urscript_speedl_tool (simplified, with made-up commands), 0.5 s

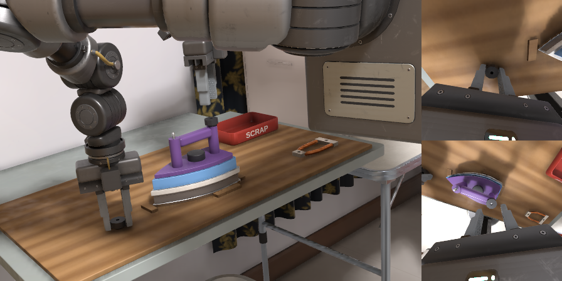R -32 259 1075, 0 100 0, 28 0 96, 40. L -216 429 891, 0 100 -1, 97 1 25, 27. Base. Camera 1237, -3 31 95, 99 10 0

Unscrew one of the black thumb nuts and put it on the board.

right: speedl(in_tool([0.000, 0.000, 0.000, 0.00, 0.00, 0.00]), a=5)
right: rq_move(163)
left: speedl(in_tool([0.000, 0.000, 0.003, 0.00, 0.00, 0.00]), a=5)
left: rq_move(255)
set_base([0.000, 0.000, 0.000])
